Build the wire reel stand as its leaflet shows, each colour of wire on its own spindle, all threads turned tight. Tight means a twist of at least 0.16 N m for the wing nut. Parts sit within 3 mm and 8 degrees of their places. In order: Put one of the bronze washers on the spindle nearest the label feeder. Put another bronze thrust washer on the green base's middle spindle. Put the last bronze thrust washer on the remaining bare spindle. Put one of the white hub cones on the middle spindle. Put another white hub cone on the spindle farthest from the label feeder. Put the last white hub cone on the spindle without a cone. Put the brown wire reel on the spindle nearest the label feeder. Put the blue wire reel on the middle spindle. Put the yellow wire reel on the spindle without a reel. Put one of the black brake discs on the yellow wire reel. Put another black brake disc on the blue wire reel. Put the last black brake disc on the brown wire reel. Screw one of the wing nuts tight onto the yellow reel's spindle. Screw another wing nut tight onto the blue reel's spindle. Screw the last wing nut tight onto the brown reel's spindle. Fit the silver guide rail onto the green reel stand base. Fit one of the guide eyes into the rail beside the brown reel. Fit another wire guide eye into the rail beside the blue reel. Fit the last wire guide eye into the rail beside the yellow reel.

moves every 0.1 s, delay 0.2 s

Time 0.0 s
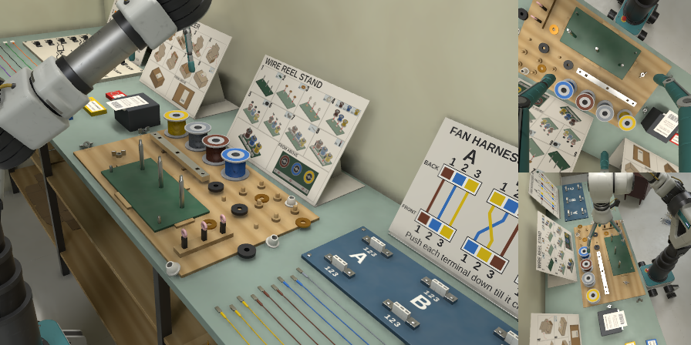C530 R448605565500600500438500578175t500404700i583548700m417548700e464547476

R498499500
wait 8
R499498500
R502492498t500506500i495497500m505497500
R507489495t500512500i490494500m510494500
R517501488t500512500i490494500m510494500
R528521481t500511500i491495500m509495500
R538540475t500511500i490495500m510495500e524524471
R543549472t500511500i491495500m509495500e526528467
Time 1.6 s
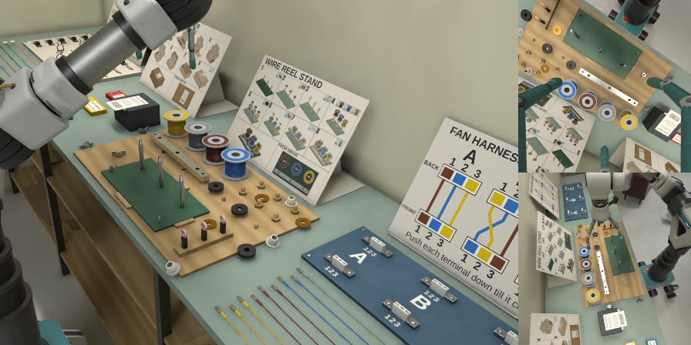C530 R451604563500600500438500578154t500417700i572542700m428542700e464547475

R544553471t500511500i491495500m509495500e525530466
R544554471t500511500i491494500m509494500e524533467
R544555471t500511500i491494500m509494500e522534467
R545555471500500499500t500511500i490494500m510494500e519533468
R544555470t500511500i490495500m510495500
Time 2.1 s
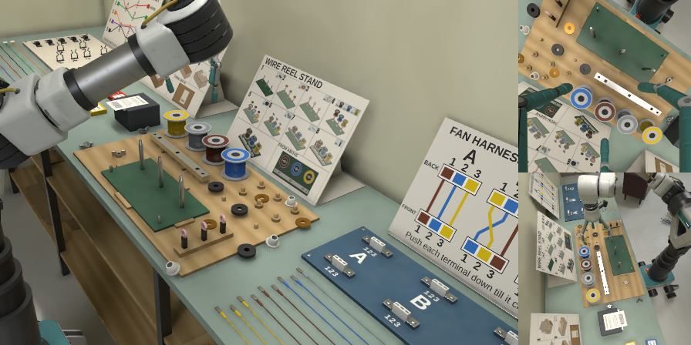C530 R469623553499600500438499578118t500436700i557533700m443533700e474557463

R544554470t500511500i490495500m510495500
R544554470t500512500i490494500m510494500
R545555470t500512500i490494500m510494500
R544555471t500512500i490494500m510494500e509531474
R544555471t500512500i489494500m511494500
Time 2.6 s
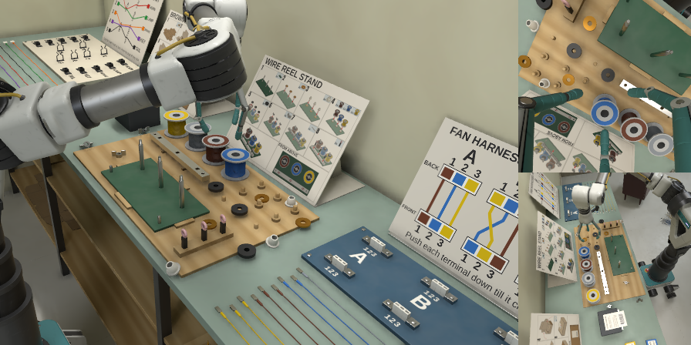C530 R487644542500600500438500578081t500455700i541524700m459524700e481570451

R543552472t500505500i489494500m511494500
R541549473t500506500i495497500m505497500
R534541477i495497500m505497500
R524530483t500509498i491495498m509495498
R514518489t500501500i498499500m502499500
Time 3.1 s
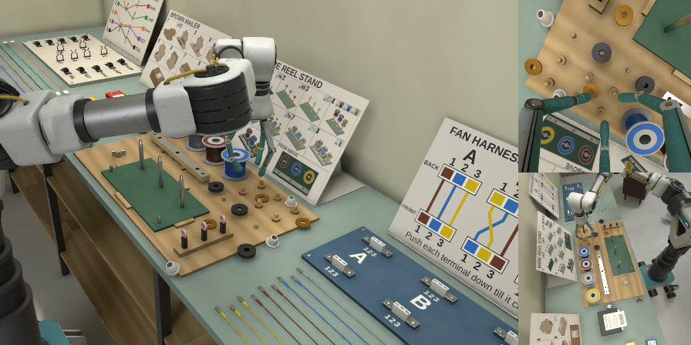C530 R504665532499600500438500578051t500469700i528516700m472516700e484581443

Rt500499500
hold
hold
hold
hold
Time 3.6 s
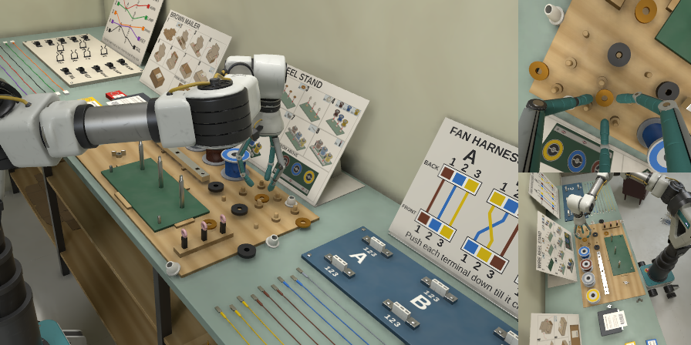C530 R509672528500600500438500578045t500471699i525515700m475515700e485586440

hold
R498498501
R498497501
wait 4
R498506500
R498513500e501504502
R498522499
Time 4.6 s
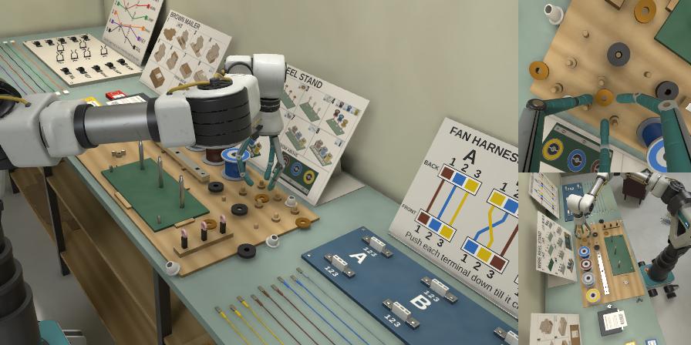C530 R509671528500600500438500578045t500471699i525515700m475515700e485586440

R499525500
R499523500
R499518500t500502500i497498500m503498500
R499511500t500508500i492495500m508495500
R499506500t500512500i489494500m511494500
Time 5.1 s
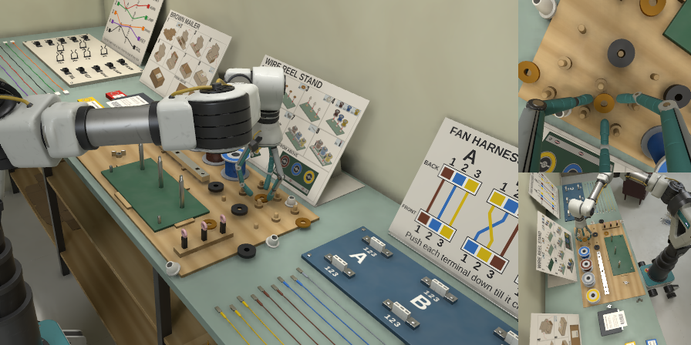C530 R509680528500600500438500578045t500471699i525515700m475515700e485588441

Rt500512500i489494500m511494500
Rt500502499i496497498m505497498
Rt500503498i492495496m509495496
Rt500503498i492495496m508496496
Rt500505498i492496497m509495497
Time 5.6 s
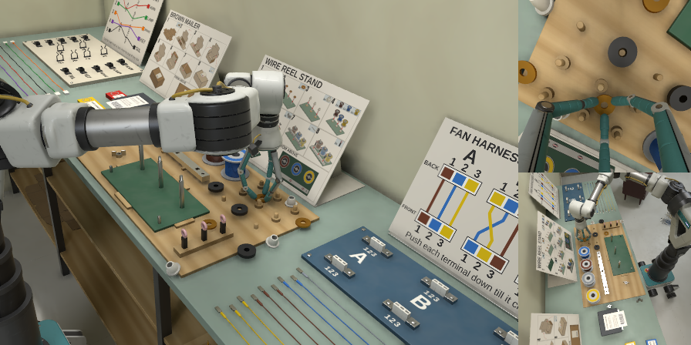C530 R509681528500600500438500578024t500481699i516509699m484509699e486590441

Rt500506498i490495497m510495497
Rt500507498i489494496m512494496
Rt500508497i487493495m513493495
R498500499t500509497i486492495m514492495
R497492500t500510496i485492494m516491494
R495482501t500511497i483491494m517491494
R484469506t500513496i482490493m519490493
R471461511t500510498i485492495m515492495e497481503
R455463518e497480507
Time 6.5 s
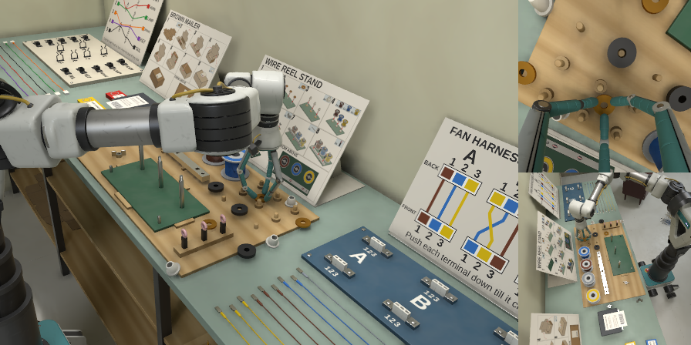C530 R509680528500600500438500578024t500481698i516508698m484509699e486589441

R444469523e497480513
R437475526e498483517
R434479526e499485520
R432480527e498486525
R433480527
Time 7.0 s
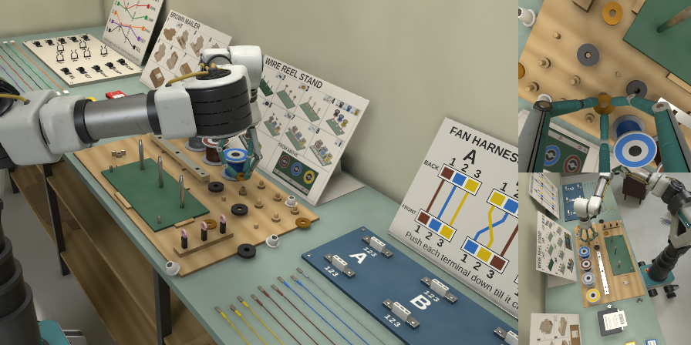C530 R494668534501600500438500578024t500481698i516508699m484509699e484582444

R432480527
R432480527e494483533
R432480527e492481535
R432480527e490480537
R432480527e488481540
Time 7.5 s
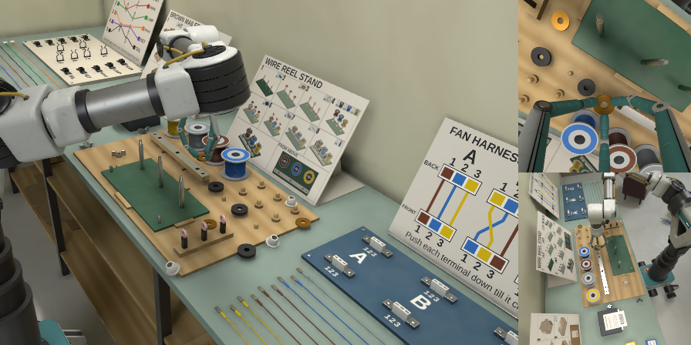C530 R468661544501600500438500578024t500481698i516508699m484509699e483576455

R433481527e486481541
R435482526
R440483524
R450485520
R463489515
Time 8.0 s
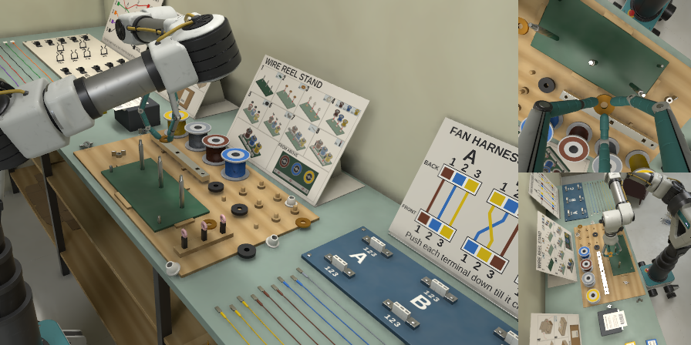C530 R442653554501600500438500578024t500481698i516508699m484509699e477567471

R477492509
hold
hold
hold
hold
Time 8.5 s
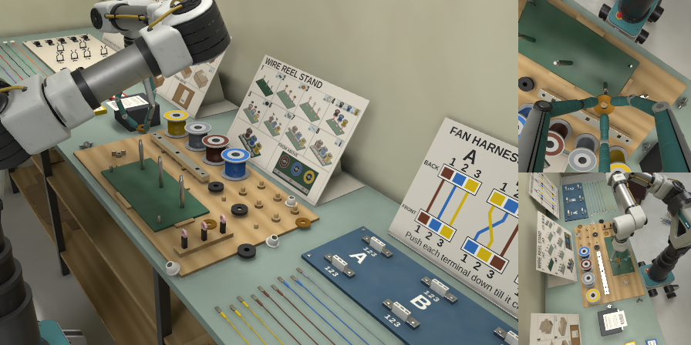C530 R428650559500600500438500578024t500481698i516508699m484509699e473564480

R497506496
R495513493
R495519491
R495520493e505508497
R496519495e505509498
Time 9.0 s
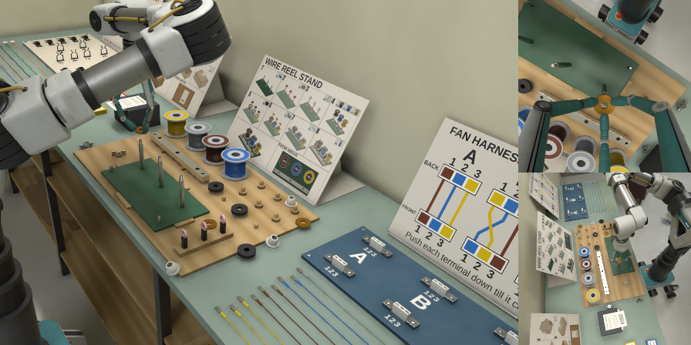C530 R428652558500600500438500578024t500481698i516508699m484509699e473565480

R497518497e504509500
R498519499e505511500
R499521500e505511500
R499527501501500500500e505514502
R498534501e505519506
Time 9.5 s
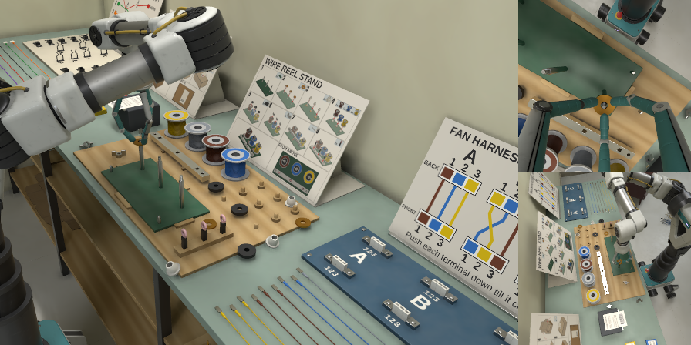C530 R427659556500600500438500578024t500481698i516508699m484509699e474568480

R498540500e506521506
R499542500
R498536500
R498528500500500500500t500509497i486493495
R498517500t500505498i491496496m509495496
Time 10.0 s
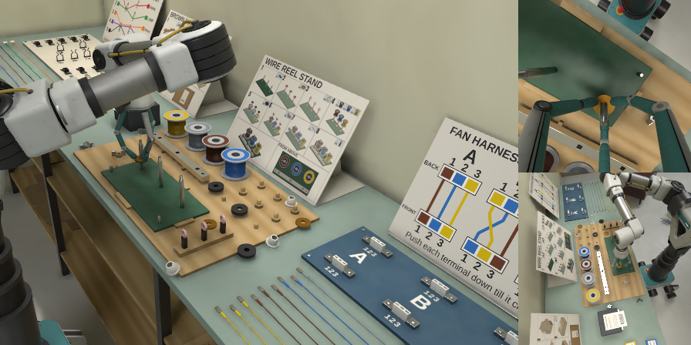C530 R427673557500600501438499578024t500481698i516508699m484509699e476574483

R499510500t500497500i501502499m499501499
Rt500491501i508506501m492505501
Rt500490501i510507501m490506501
Rt500492501m492505501
Rt500497500i503501500m497502500
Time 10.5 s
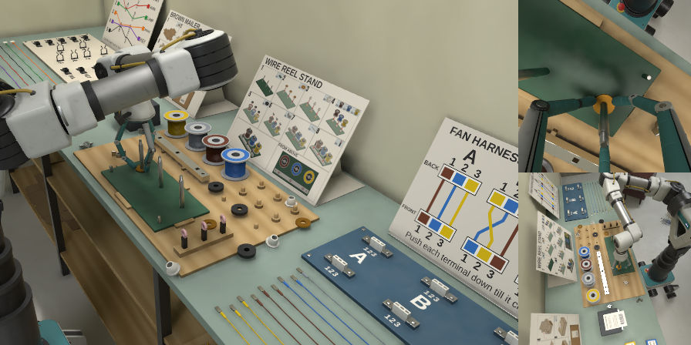C530 R427680557500600501438499578035t500475699i520512699m480511699e477579484

Rt500500501
Rt500501500
R498497500
R498489500
R499477500
R502460496e498478485
R507446490e498470476
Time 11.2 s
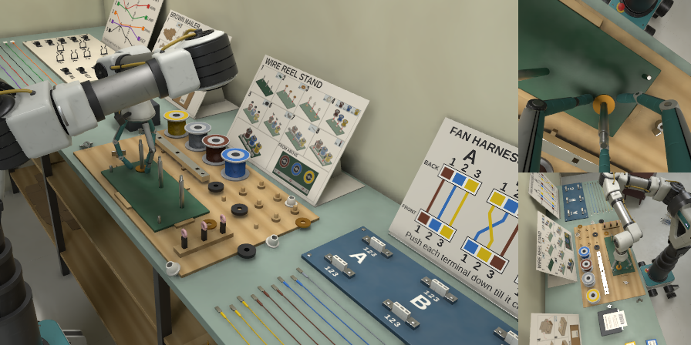C530 R427679557500600501438499578045t500471699i525514699m475515699e477579484

R515440480500497500500
R524443469499495500500
R533454458499492500500
R540467450499490500500
R544478444499489500500e509503425
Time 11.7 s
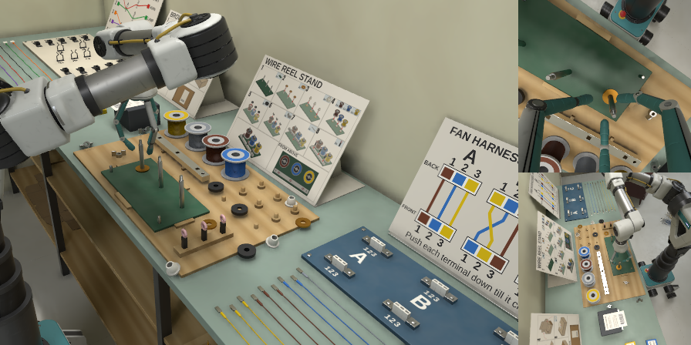C530 R431661552500600501436499577045t500471699i525514699m475515699e477569474

R545486442499489500500
R546490441499489499500
R546493441499489499500
R547497441499489499500e496522425
R546503441499489499500e492524428
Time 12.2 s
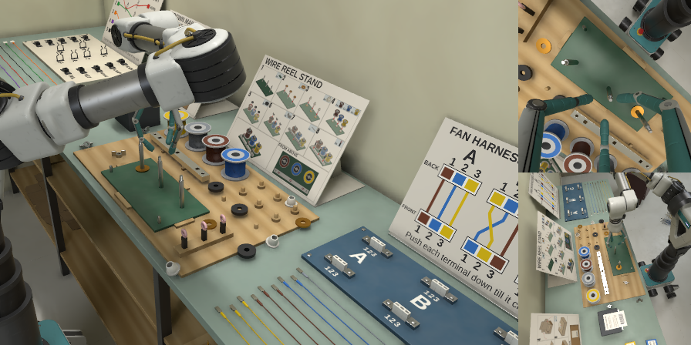C530 R448652532499600501426499568045t500471699i525514699m475515699e481570446

R545514443499489499500e490530432
R542524445499488499500e488533438
R537535452499489499500
R532541459499489499500
R523539469499492499500
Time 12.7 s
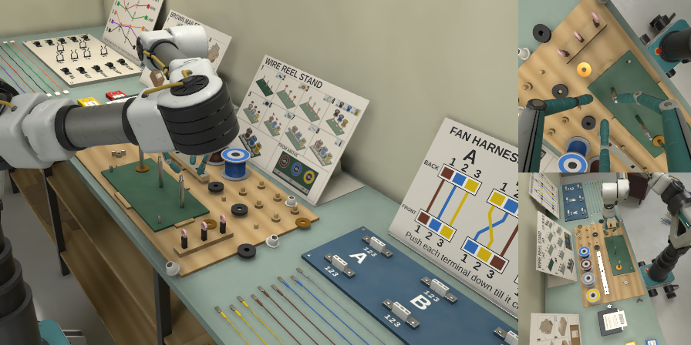C530 R467654510500600501417499556045t500471699i525514699m475515699e479580419

R516532479499494499500
R508520488500496499500
hold
R500503498
hold
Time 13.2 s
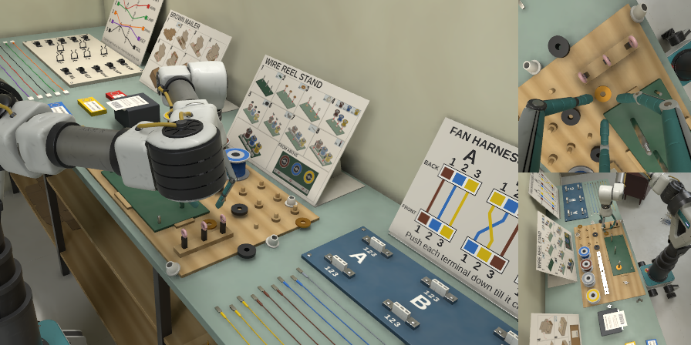C530 R477668498500600500411500547045t500471699i525514699m475515699e476590407

hold
hold
R499507500
R499516500
R499526500
R499530500
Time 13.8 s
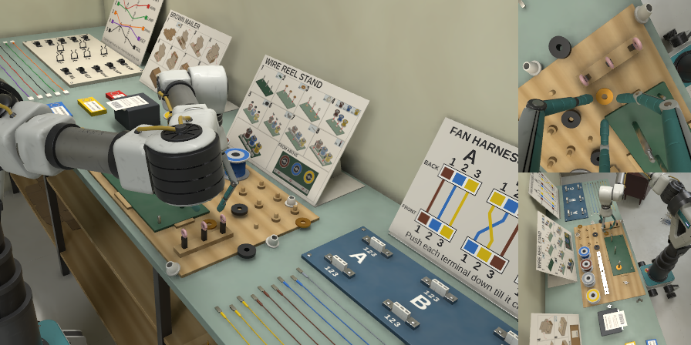C530 R478670497500600500411500546045t500471699i525514699m475515699e476590406

R499528500e501507501
R499522500500500500500t500502500i498499500m502499500e501507501
R499514500t500508500i494497500m507496500e500504500
R498508500t500512500i490495500m510494500
Rt500512500i490495500m510494500
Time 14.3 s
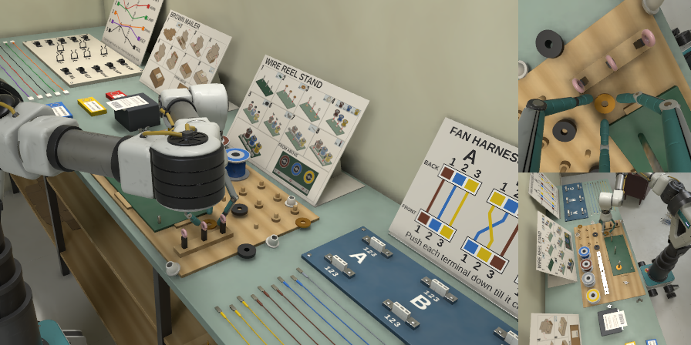C530 R478680497500600500411500546045t500472699i525514699m475514699e477594407

Rt500501500i499500500m501500500
Rt500506497i492495497m509495496
hold
Rm508495497
R499501500t500504499i493496498m507496498
